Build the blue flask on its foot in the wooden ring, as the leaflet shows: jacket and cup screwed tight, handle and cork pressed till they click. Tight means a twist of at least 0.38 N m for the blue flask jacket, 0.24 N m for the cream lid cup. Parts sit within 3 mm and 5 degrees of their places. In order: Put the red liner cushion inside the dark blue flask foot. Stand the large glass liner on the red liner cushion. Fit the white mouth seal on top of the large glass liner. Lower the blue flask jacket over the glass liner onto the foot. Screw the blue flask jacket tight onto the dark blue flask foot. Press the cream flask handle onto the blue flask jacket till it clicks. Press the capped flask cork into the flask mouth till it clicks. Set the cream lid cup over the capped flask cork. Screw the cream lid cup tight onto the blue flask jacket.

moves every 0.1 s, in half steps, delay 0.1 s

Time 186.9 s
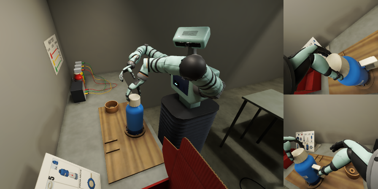C532 R476597454528556422406501467073t512496605i518582605m504582605e511573565 L488604406500600499580500560070t513504605i518421605m504421605e546540359

Lt502459498i500527498m500513499
Lt502457495i500529496m500515498
L503498498500502500500t502459494i499531496m500516498
L504498500500520500500m500517498
L504498500502542499500
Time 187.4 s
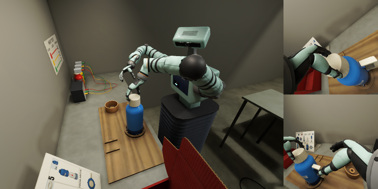C532 R476597454528556422406501467073t512496605i518582605m504582605e511573565 L488604406500600499582500558062t514497606i518423606m503422605e546541357

L506498499502566499500
L508498498502584499500
L508498498502592499500
L506498499502594499500
L507498500502596499500
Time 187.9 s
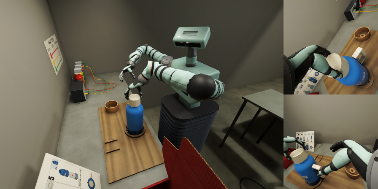C532 R476597454528556422406501467073t512496605i518582605m504582605e511573565 L489604406500600499600500491062t514498606i518423606m503422605e553557339

L506498499501596497500
L505498497501596497500
L505498497502596496500t500460494m502516498
L504498495502594496500
L503498498502594499500
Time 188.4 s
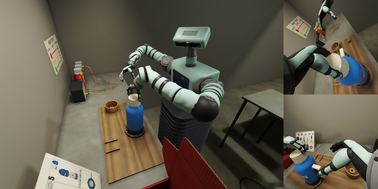C532 R476597454528556422406501467073t512496605i518582605m504582605e511573565 L489604405500600499554499416062t514498606i518423606m503422605e551572335

L503498498500586500500
L503496498499574498500
L504496500497556499500
L503496501498536501500
L503496498498518501500
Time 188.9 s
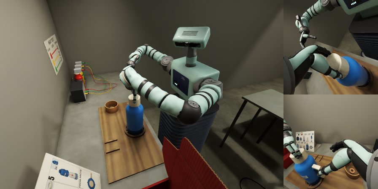C532 R476597454528556422406501467073t512496605i518582605m504582605e511573565 L489604405500600500489500401063t513498606i518424606m504422605e542578342

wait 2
L503496501
Lt501469498i499523498m500512499
Lt500489501i499508500m500504500
Lt500501500i500499500m500499500
Lt500501500i500499500
Lt500501500i500498500m500498500
Lt500501500i500498500m500498500
